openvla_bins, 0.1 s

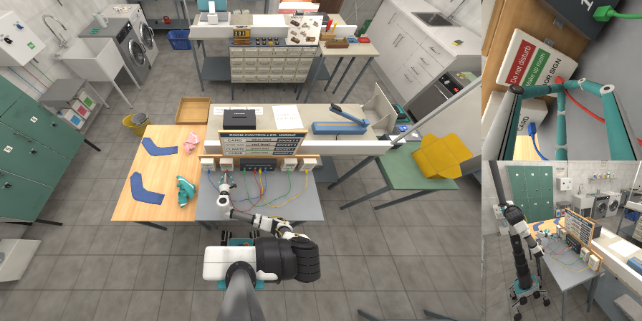R -107 100 1222, 0 -58 81, 0 81 58, 0, tips 0 -1 196, 8 5 199, -8 4 199. Base. Head 0 60. Camera 2019, 0 -50 -87

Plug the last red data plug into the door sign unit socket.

128 130 127 128 128 128 26 128 122 129 134 132 129 123 131 129 128 128 128 128 128
